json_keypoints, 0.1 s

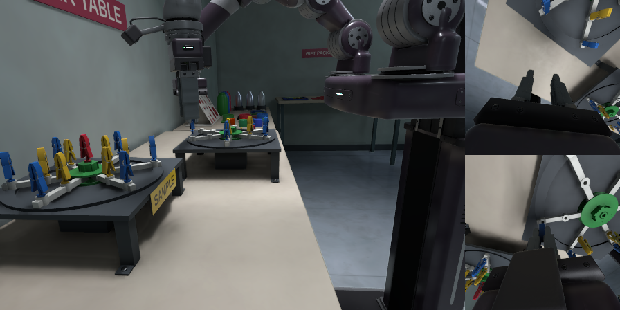R 550 -103 173, 1 1 -100, -87 -49 -1, 11. L 474 234 234, -1 0 -100, 37 -93 0, 36. Base. Camera 347 750 291, 9 -96 -27, -100 -8 -3
{"right": {"points": [548.5, -103.4, 292.5, 563.0, -95.1, 172.7, 536.2, -110.1, 172.4]}, "left": {"points": [474.4, 233.9, 353.6, 484.1, 207.5, 233.6, 463.0, 259.8, 233.6]}, "base": [0.0, 0.0, 0.000]}

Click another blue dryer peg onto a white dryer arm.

{"right": {"points": [548.4, -103.9, 288.9, 558.3, -98.3, 169.0, 540.9, -108.0, 168.8]}, "left": {"points": [474.5, 233.9, 353.5, 484.2, 207.4, 233.5, 463.1, 259.8, 233.5]}, "base": [0.1, 0.1, 0.000]}
